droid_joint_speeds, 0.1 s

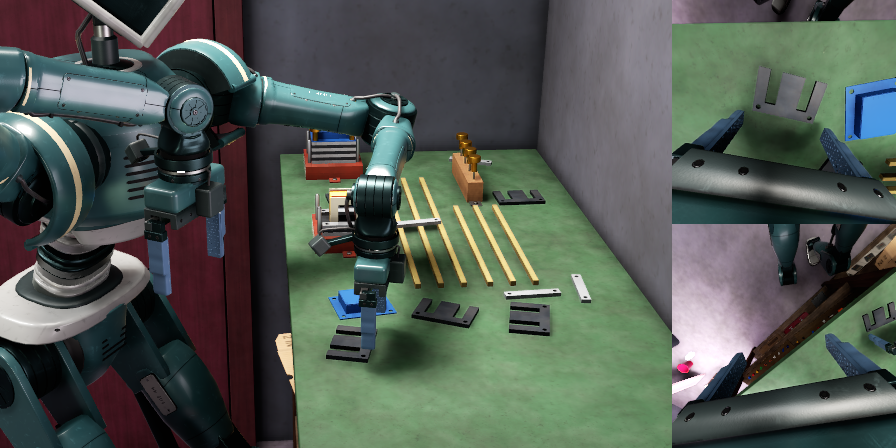R joints -20 133 42 134 -50 73 -118, 291 -198 1051, 0 0 -100, 0 100 0, 110. L joints 76 37 -88 111 -103 88 -91, 405 120 843, 0 1 -100, -28 96 1, 106. Torso joints 357. Base. Camera 986 -1203 1623, -40 83 -39, 90 44 0

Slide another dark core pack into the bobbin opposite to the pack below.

[-0.01, 0.00, 0.00, -0.01, 0.00, 0.00, -0.01, 0.00, -0.06, 0.03, -0.02, -0.05, -0.05, -0.10, -0.10, 0.03, 0.000, 0.000, 0.000, 0.00]
